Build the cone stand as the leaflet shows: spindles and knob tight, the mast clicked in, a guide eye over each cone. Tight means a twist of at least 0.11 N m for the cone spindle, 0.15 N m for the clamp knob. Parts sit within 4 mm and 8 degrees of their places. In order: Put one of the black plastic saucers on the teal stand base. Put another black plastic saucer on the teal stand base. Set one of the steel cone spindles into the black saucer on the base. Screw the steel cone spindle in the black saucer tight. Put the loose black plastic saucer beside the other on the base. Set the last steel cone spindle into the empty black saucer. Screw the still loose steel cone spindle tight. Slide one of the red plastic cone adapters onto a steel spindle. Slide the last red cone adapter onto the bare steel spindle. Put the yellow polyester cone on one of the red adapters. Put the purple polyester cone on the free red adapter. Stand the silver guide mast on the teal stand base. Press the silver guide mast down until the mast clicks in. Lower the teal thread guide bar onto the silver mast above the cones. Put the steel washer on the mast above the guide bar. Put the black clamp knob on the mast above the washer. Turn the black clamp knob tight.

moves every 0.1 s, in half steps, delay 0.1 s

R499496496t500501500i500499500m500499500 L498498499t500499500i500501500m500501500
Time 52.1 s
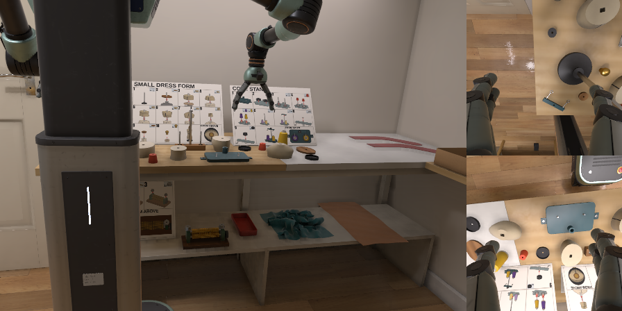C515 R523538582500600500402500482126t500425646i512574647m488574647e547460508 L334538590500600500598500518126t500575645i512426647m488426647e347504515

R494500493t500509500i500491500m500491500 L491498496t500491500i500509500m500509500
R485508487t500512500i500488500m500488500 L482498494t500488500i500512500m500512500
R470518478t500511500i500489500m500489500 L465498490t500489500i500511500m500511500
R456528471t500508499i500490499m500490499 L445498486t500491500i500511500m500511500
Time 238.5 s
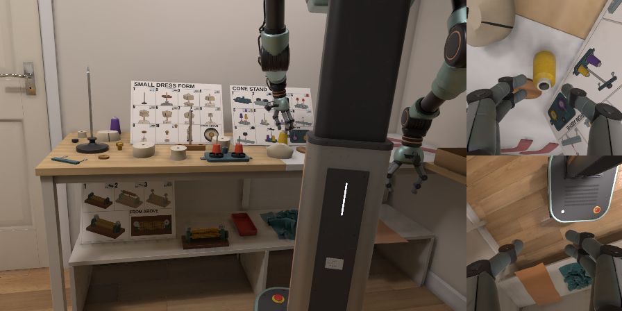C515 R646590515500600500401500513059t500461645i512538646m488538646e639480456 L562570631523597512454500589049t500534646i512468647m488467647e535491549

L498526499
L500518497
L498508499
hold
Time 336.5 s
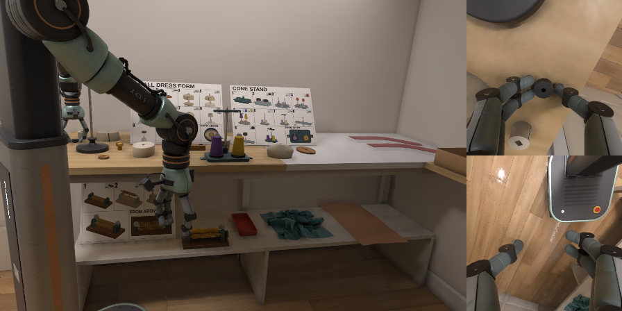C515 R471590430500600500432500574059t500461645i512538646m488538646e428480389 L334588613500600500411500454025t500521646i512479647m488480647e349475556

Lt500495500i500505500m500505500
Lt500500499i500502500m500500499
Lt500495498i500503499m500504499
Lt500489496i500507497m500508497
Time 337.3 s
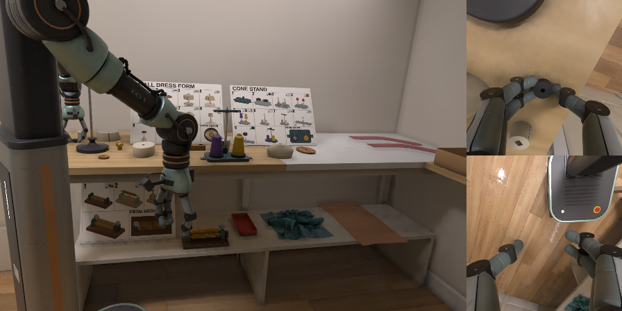C515 R471590430500600500432500574059t500461645i512538646m488538646e428480389 L334588613500600500411500454019t500518645i512483646m488482647e349475556

L500496498m500508497
L500494498
L500488500
L500484500
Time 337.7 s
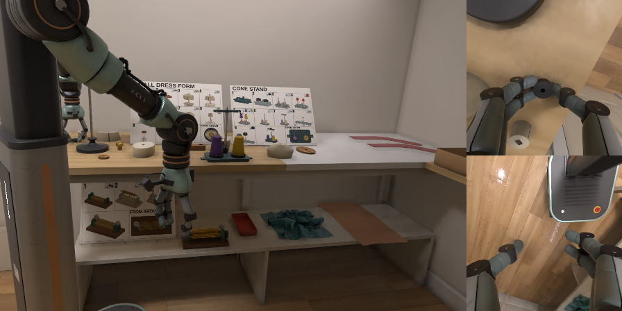C515 R471590430500600500432500574059t500461645i512538646m488538646e428480389 L334587613500600500411500454019t500518645i512483646m488482646e347474556

L500476498500498500500
L502468498500494500500
L506458500500484500500
L514446502500476500500
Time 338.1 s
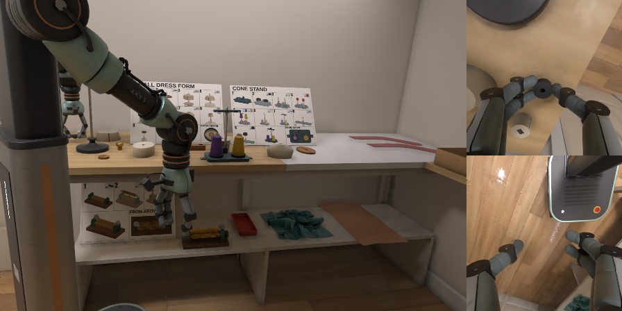C515 R471590430500600500432500574059t500461645i512538646m488538646e428480389 L335581613499600500414500448019t500518645i512483646m488482646e338470552

L534438501500468500500
L554432504500462498500t500491497i500507498
L576438507500456498500t500490496i500508497m500509497
L590448509500452500500t500488496i500509497m500510497
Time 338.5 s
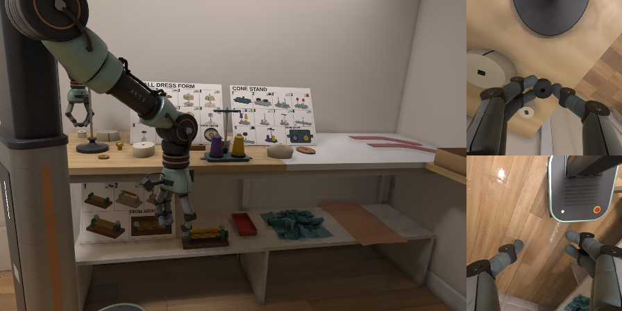C515 R471590430500600500432500574059t500461645i512538646m488538646e428480389 L346567614500600501432500427019t500518645i512483646m488482646e329461553

L600458511500450500500
L606466512500450498500t500489496i500508497
L608472510500450498500t500488496i500509497
L606474508500450500500t500492497i500506498m500508498
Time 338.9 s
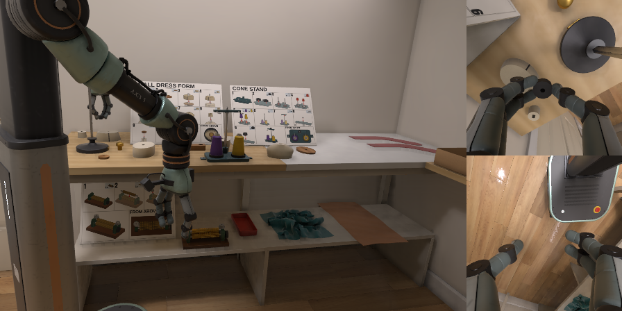C515 R471590430500600500432500574059t500461645i512538646m488538646e428480389 L368560617500600501463500407019t500518645i512483646m488482646e334465554

L604476504500452500500t500491497i500507498
L608476502500450500500t500492497i500506498
L606478500500452500500
L606476496500452500500t500491497
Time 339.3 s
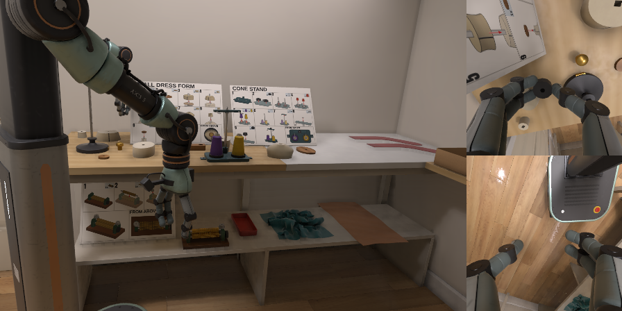C515 R471590430500600500432500574059t500461645i512538646m488538646e428480389 L391555617500600500499500400019t500518645i512483646m488482647e347475555

L610476492500450500500t500492497
L606476490500452500500
L604476488500452500500
L604476484500452500500
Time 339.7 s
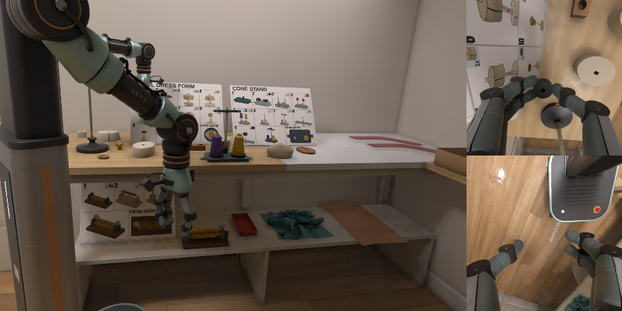C515 R471590430500600500432500574059t500461645i512538646m488538646e427480389 L415550616500600500536500407019t500518645i512483646m488482647e366483554

L603476481500452500500
L603476479500452500500
L605476476500450500500
L603476472500450500500
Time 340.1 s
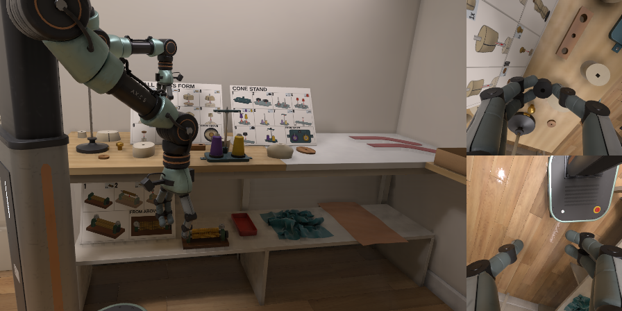C515 R471590430500600500432500574059t500461645i512538646m488538646e427480389 L437545611500600499567500426019t500518645i512483646m488482647e386486552

L601476471500452500500t500491497m500508497
L599476469502452500500
L599476465502452500500
L601476461500450500500
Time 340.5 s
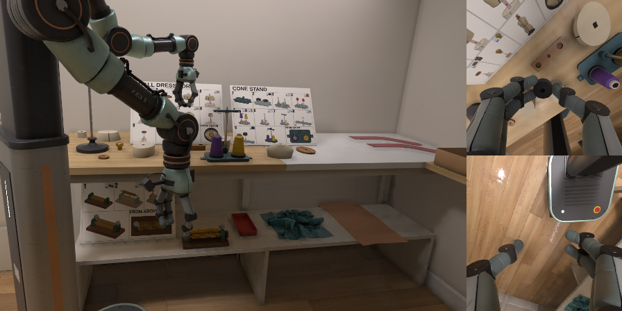C515 R471590430500600500432500574059t500461645i512538646m488538646e428480389 L460541605500600499589500455019t500518645i512483646m488482647e405484548

L597476459500452500500
L599476457500450500500t500490497i500507498m500509497
L595478457500452500500t500490496
L595476457500452500500t500489496i500508497
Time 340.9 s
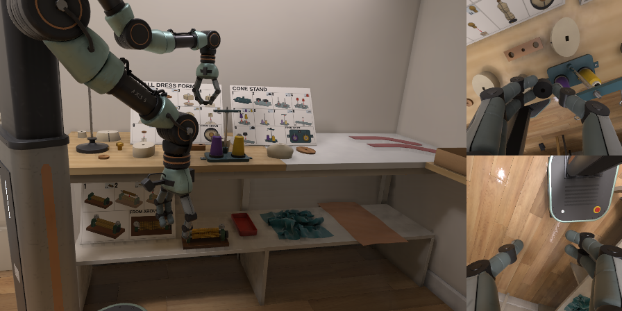C515 R471591430500600500432500574059t500461645i512538646m488538646e427480389 L481536596500600499600500491019t500518645i512483646m488482647e422478544

L583478461500458500500t500488495m500510496
L571480468500462498500
L549486476500472498500
L530490485500482500500t500489496
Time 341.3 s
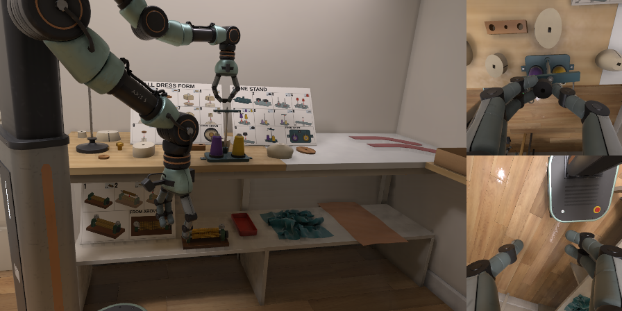C515 R472591430500600500432500574059t500461645i512538646m488538646e427480389 L497532589500600499598500518018t500518645i512483646m488482646e433470542

L514494492
hold
L498500498500500498500
hold
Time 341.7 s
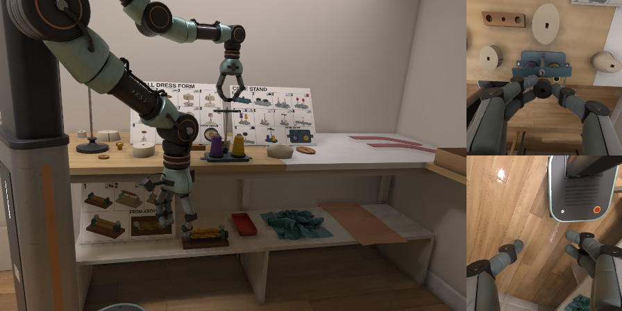C515 R471591430500600500432500574059t500461645i512538646m488538646e427480389 L499532588500600499598500522018t500518645i512483646m488482646e435468542

L496498500
hold
L496502502
L494508506
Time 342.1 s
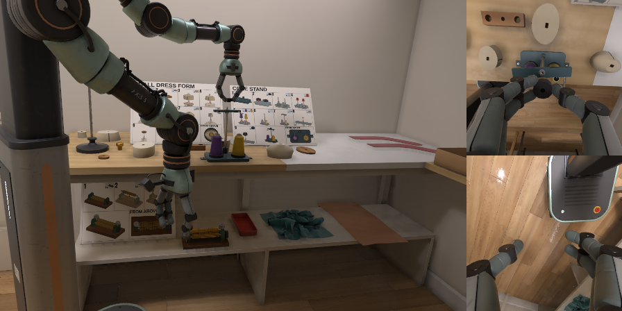C515 R471591430500600500432500574059t500461645i512538646m488538646e427480389 L499532588500600499598500522018t500518645i512483646m488482646e434469542

L490512510
L488516512
L492514506
L498508500
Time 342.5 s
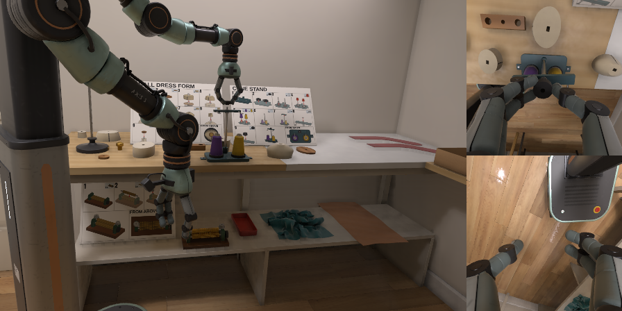C515 R471591430500600500432500574059t500461645i512538646m488538646e427480389 L497536590500600499598500522018t500518645i512483646m488482646e434468544

hold
L498500498
hold
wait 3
L496498500
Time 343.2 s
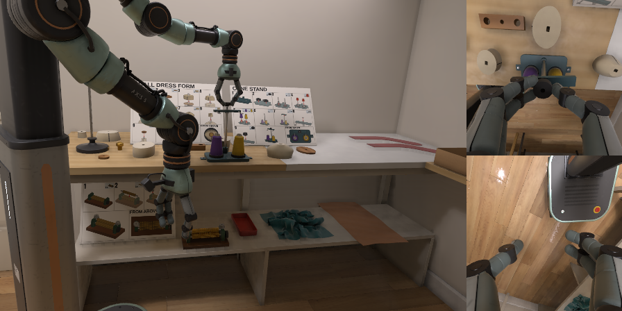C515 R471591430500600500432500574059t500461645i512538646m488538646e427480389 L498536590500600499598500522018t500518645i512483646m488482646e434468544

L494498498
L496498498
hold
hold
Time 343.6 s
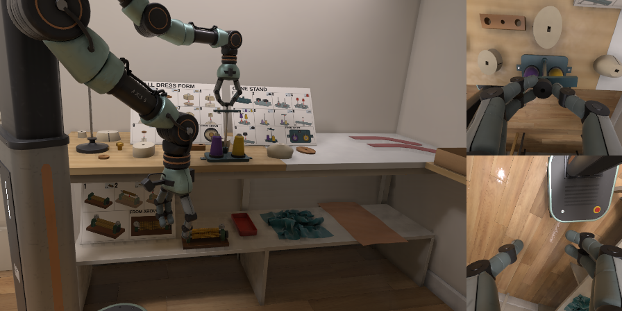C515 R471591430500600500432500574059t500461645i512538646m488538646e427480389 L497537590500600499598500522018t500518645i512483646m488482646e433469544

L500498498
L502498498
L502498498
L500500498
L500502498
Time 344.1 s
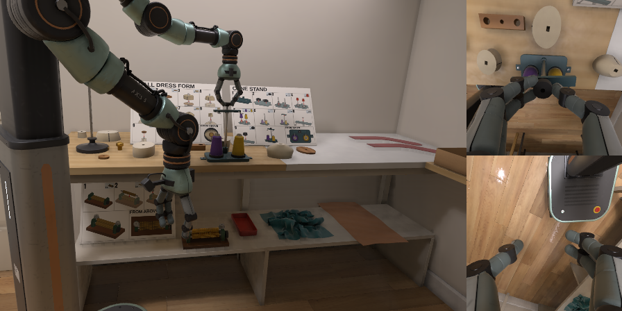C515 R471591430500600500432500574059t500461645i512538646m488538646e427480389 L498537590500600499598500522018t500518645i512483646m488482646e434468544

L500502496
L498502498
L498504500
L498504500
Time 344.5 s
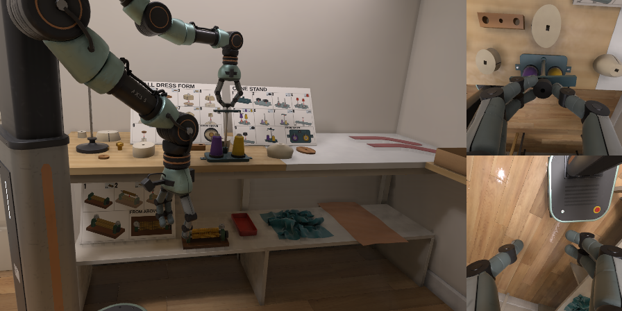C515 R471591430500600500432500574059t500461645i512538646m488538646e427480389 L498538590500600499598500522018t500518645i512483646m488482646e434468544

L498504498
L498504498
L498502498
L498502498
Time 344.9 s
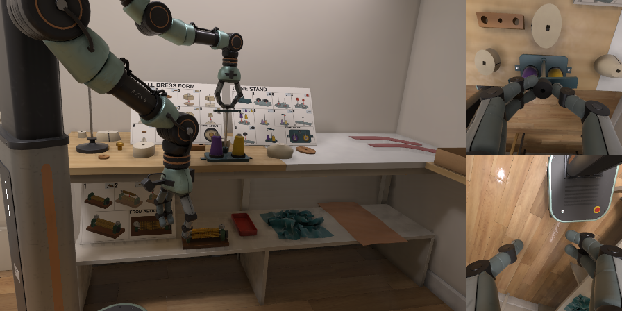C515 R471591430500600500432500574059t500461645i512538646m488538646e427480389 L498539590500600499598500522018t500518645i512483646m488482646e434468544

hold
hold
L496502498500548500500
L496502498500596500500
L496502496500614500500
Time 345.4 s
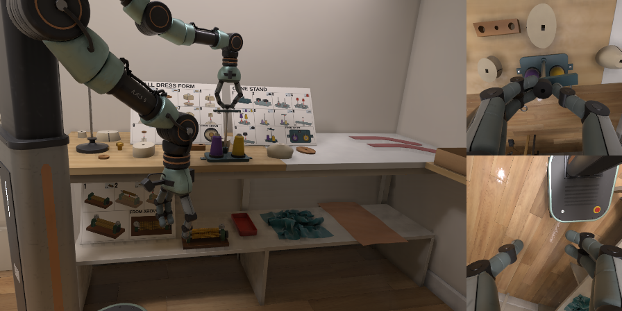C515 R471591430500600500432500574059t500461645i512538646m488538646e427480389 L498539590500600499599500488018t500518645i512483646m488482646e434467544

L494502496500616500500i500507498m500509498
L494502496500618500500
L494502496500616500500
L494502498500618500500t500490496
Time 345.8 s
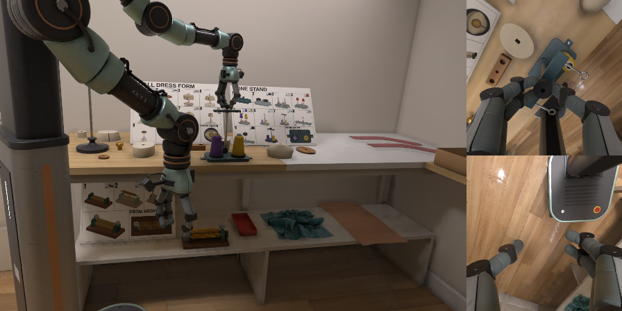C515 R472591430500600500432500574059t500461645i512538646m488538646e427480389 L498539589499600499555500417019t500518645i512483646m488482646e434468544

L494502498500616500500m500509497
L492502498500616500500
L492502498500616500500
L494502498500616502500
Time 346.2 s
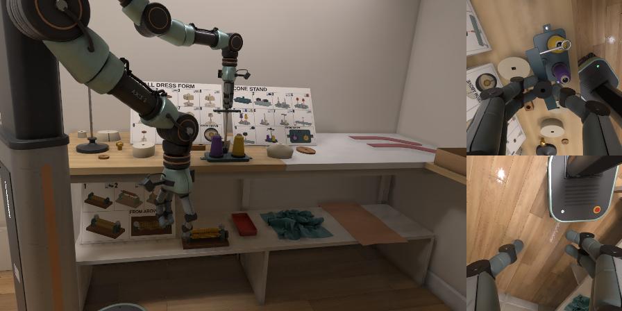C515 R472591430500600500432500574059t500461645i512538646m488538646e427480389 L497539589500600500473500404019t500518645i512483646m488482646e433469543

L492502500500616502500
L492500500500616500500
L492502500500618500500
L494502500500616500500
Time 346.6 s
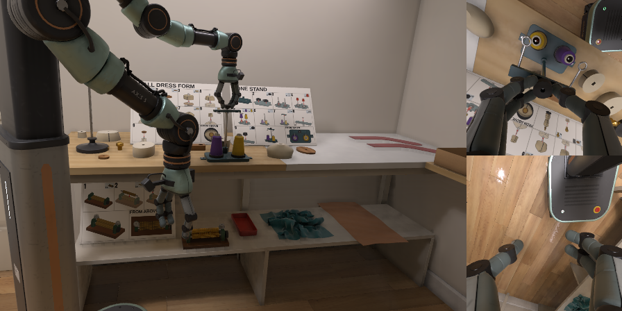C515 R472591430500600500432500574059t500461645i512538646m488538646e427480389 L497539589500600501409501459019t500518645i512483646m488482646e433470542

L494500502500616500500
L494500502500616502500
L496502502500616502500
L496500502500614500500
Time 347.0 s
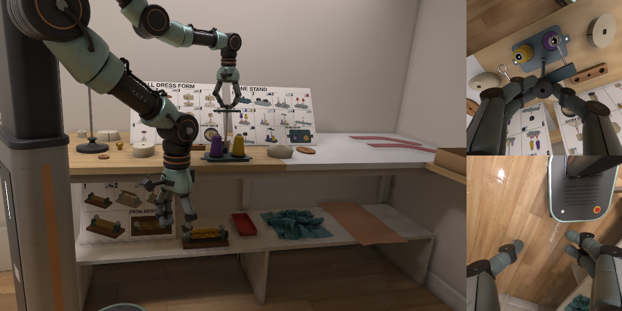C515 R472591430500600500432500574059t500461645i512538646m488538646e427480389 L497539590501600501410500543019t500518645i512483646m488482646e433470543

L496500502500616500500
L496500502500616500500
L498500500500616500500
L498500500502614500500
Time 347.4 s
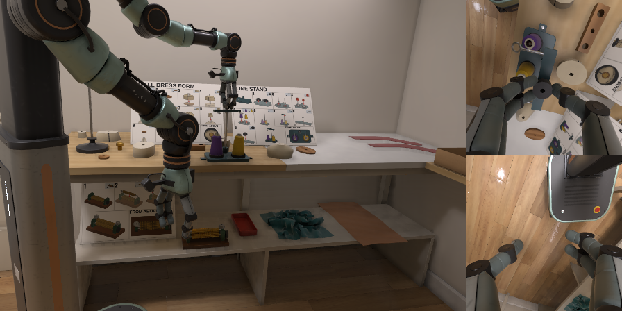C515 R472591430500600500432500574059t500461645i512538646m488538646e427480389 L497539590501600500474501597019t500518645i512483646m488482646e433469544

L498500500502616500500
L498500500500616500500
L498500500500608500500
L498500500500566500500
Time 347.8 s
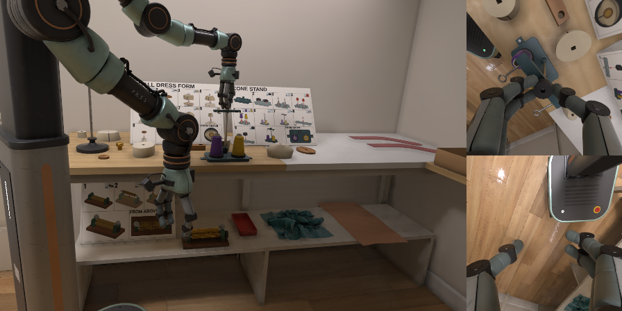C515 R472591430500600500432500574059t500461645i512538646m488538646e427480389 L497539590501600499555500584019t500518645i512483646m488482646e433468544

L496500498502524500500
hold
L496500500500500500500
hold
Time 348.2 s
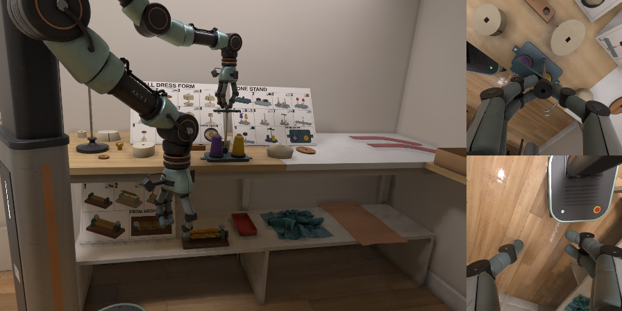C515 R472591430500600500432500574059t500461645i512538646m488538646e427480389 L497539590501600499564500577019t500518645i512484646m488482646e433469544

hold
Lt500492498i500505499m500506498
Lt500497499i500502499m500502499
Lt500501500i500499500m500499500
Lt500502500i500498500m500498500
Lt500503500i500497500m500497500
Li500497500
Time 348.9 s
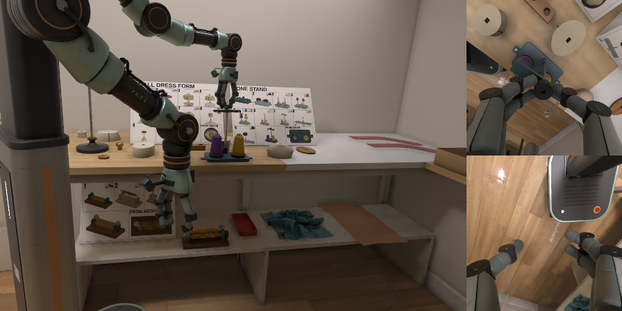C515 R471591430500600500432500574059t500461645i512538646m488538646e427480389 L497539590501600499563500577023t500521645i512482646m488480646e433469544

hold
Lt500501500i500498500m500499500
L500496498500492500500t500501500i500498500
L498496498500454500500m500499500
L496494498500414502500t500501500
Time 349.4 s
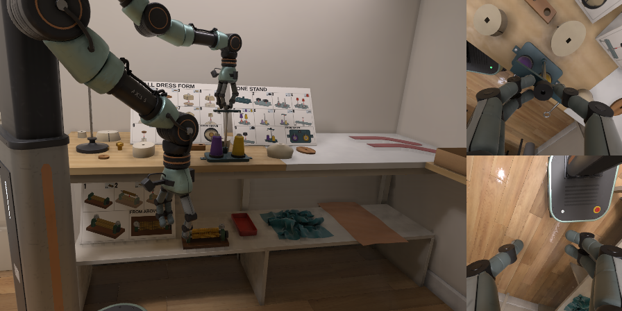C515 R471591430500600500432500574059t500461645i512538646m488538646e427480389 L497539590501600499558500581027t500523645i512479646m488478646e433469544

L496496498500394502500
L498496500502390502500
L496498498502392500500
L496496498500388500500
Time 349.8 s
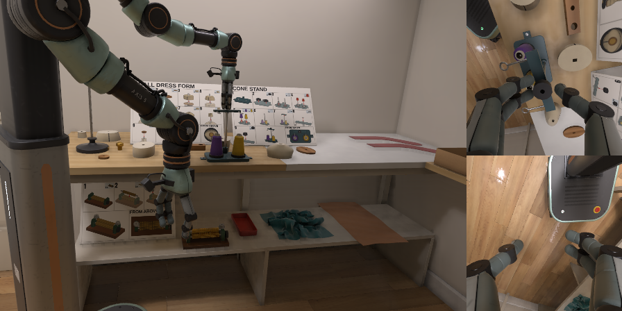C515 R471591430500600500432500574059t500461645i512538646m488538646e427480389 L497539590500600500484500599029t500523645i512478646m488478646e433469544

L496498496500388500500
L498498498500390500500
L498498496500388500500
L498496498500388500500
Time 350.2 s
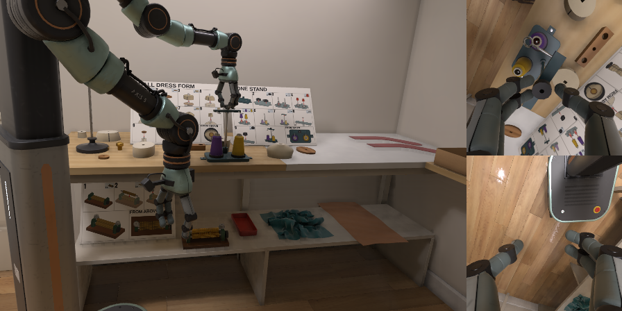C515 R471591430500600500432500574059t500461645i512538646m488538646e427480389 L497539590500600500416500555029t500524645i512478646m488478646e433469543

L498498498500390500500
L498498498500392500500
L498498498500392498500
L498498496500390498500
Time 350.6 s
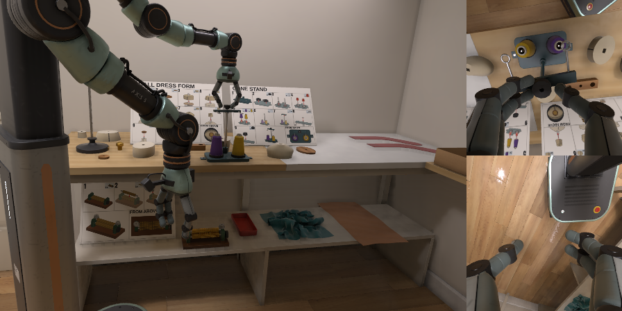C515 R471591430500600500432500574059t500461645i512538646m488538646e427480389 L497539590500600500403500475029t500524645i512478646m488478646e433470543

L498498496500392500500
L500498498500388500500
L500498498500388500500
L500498498500390500500
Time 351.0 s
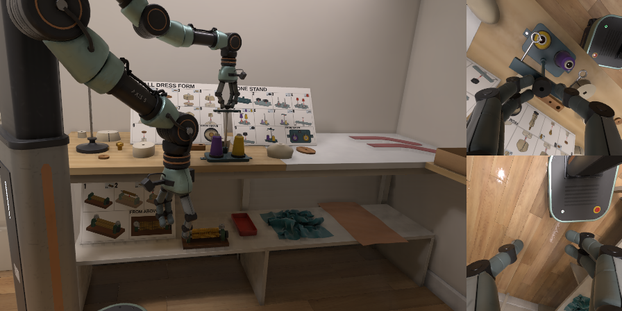C515 R471591430500600500432500574059t500461645i512538646m488538646e427480389 L497539589500600500453500412029t500524645i512478646m488478646e433470543

L500498498500390500500
L500498500500392500500
L500498500500390500500
L500498500500390500500t500499500
